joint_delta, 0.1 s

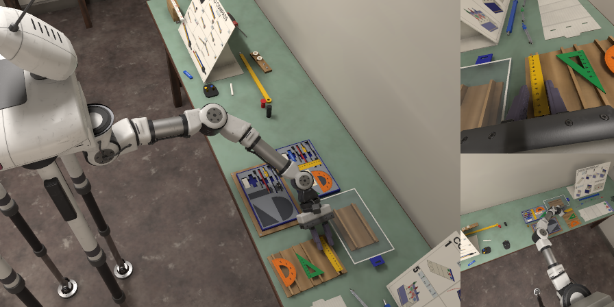R joints -7 86 118 60 14 31 83, 844 -401 809, 6 -81 -58, -100 -7 0, 31. Torso joints 652. Base. Camera 322 -977 2186, 20 59 -78, 94 -34 -1

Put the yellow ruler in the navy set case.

R499498498499500501502488 B500500500
